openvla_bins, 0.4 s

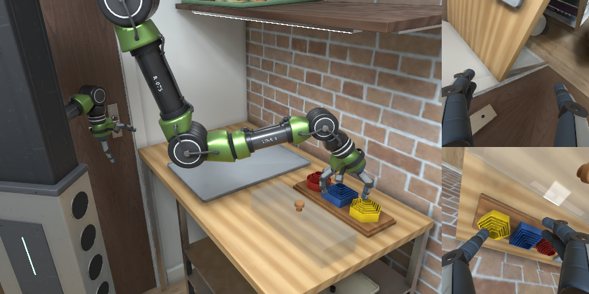R 352 126 1023, 15 78 61, -89 -16 42, 88, tips 0 -53 145, 12 52 146, -12 52 147. L -390 -10 1422, 42 51 75, -39 85 -35, 126, tips 0 75 145, 12 -74 147, -12 -74 147. Base. Camera 682, -4 -90 -43

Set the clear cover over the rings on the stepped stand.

62 123 117 99 113 134 179 128 128 128 128 128 128 128 128 128 128 128 128 128 128 128 255 128 128 128 128 128 128 128 128 128 128 128 128
